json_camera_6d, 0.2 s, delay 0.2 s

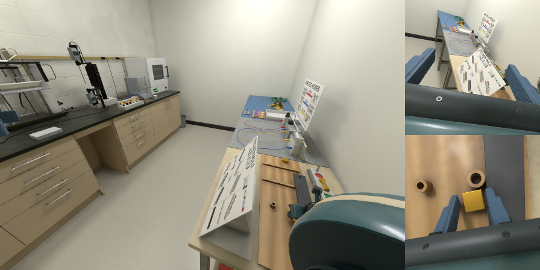R 386 333 553, 14 54 83, 96 14 -25, 41. L -300 -19 200, 67 -30 68, 74 21 -64, 110. Base. Camera 598, 0 -87 -49
{"right": {"position": [0.386, 0.333, 0.553], "rotation": [0.247, -0.830, 0.501, 0.959, 0.136, -0.247], "gripper": 0.041}, "left": {"position": [-0.300, -0.019, 0.200], "rotation": [-0.047, -0.932, -0.360, 0.737, 0.210, -0.642], "gripper": 0.110}, "base": [0.000, 0.000, 0.000]}

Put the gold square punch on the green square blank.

{"right": {"position": [0.387, 0.331, 0.552], "rotation": [0.247, -0.830, 0.501, 0.959, 0.136, -0.247], "gripper": 0.023}, "left": {"position": [-0.300, -0.019, 0.200], "rotation": [-0.047, -0.932, -0.360, 0.737, 0.210, -0.642], "gripper": 0.110}, "base": [0.000, 0.000, 0.000]}
